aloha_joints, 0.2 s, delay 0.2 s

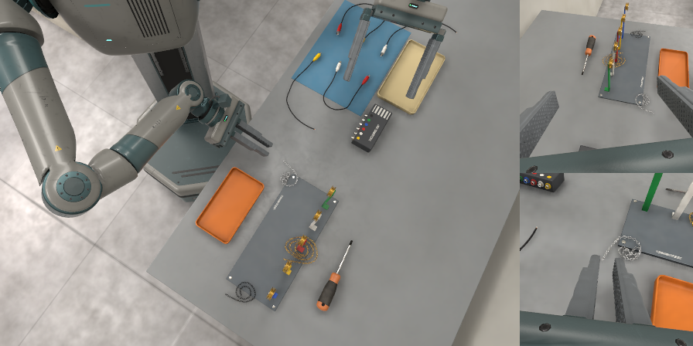R joints 76 -8 -120 124 5 -74 -84, 356 266 887, 41 71 -58, 86 -51 0, 18. L joints -34 55 82 133 -74 89 -3, 349 504 1161, 70 -35 -62, -38 -92 9, 128. Torso joints 738. Camera 697 192 1827, -28 5 -96, 15 99 1
[-0.593, 0.951, 1.436, 2.325, -1.287, 1.558, -0.047, 1.00, 1.326, -0.145, -2.101, 2.162, 0.082, -1.288, -1.459, 0.14, 0.738]

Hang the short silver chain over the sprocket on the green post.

[-0.593, 0.952, 1.437, 2.325, -1.286, 1.558, -0.046, 1.00, 1.283, -0.207, -2.097, 1.954, 0.094, -1.171, -1.474, 0.13, 0.737]
